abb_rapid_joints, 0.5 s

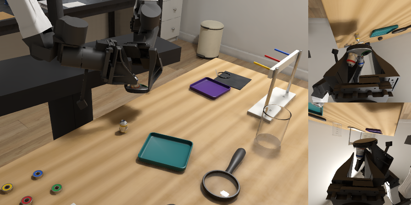R joints 36 14 144 -54 62 -11, 376 20 117, 42 88 -21, -91 41 -8, 32. L joints 34 4 145 -29 74 -17, 374 45 88, 53 -70 -48, 83 54 12, 69. Camera 982 -435 510, -63 57 -52, 64 77 6
T_ROB_R: MoveAbsJ [36.2,13.7,143.8,-53.9,62.3,-11.2], vmax, fine, tool0;
T_ROB_R: g_MoveTo 32.3;
T_ROB_L: MoveAbsJ [34.1,3.7,145.2,-29.1,73.5,-17.2], vmax, fine, tool0;
T_ROB_L: g_MoveTo 69.1;

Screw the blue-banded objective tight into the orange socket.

T_ROB_R: MoveAbsJ [34.9,13.7,142.3,-51.4,56.2,-13.8], vmax, fine, tool0;
T_ROB_L: MoveAbsJ [32.5,3.7,144.0,-26.4,68.4,-20.7], vmax, fine, tool0;
T_ROB_L: g_MoveTo 59.0;
